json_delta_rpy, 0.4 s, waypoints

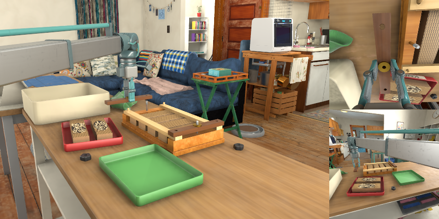R 863 563 901, 0 0 -100, 0 -100 0, 29. Camera 332 -503 1179, 53 80 -27, 83 -55 0

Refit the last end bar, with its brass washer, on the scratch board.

{"arm": {"position": {"x": 40.4, "y": -68.3, "z": 28.2}, "rotation": {"roll": -0.1, "pitch": 0.0, "yaw": 0.0}, "grip": 0.25}}
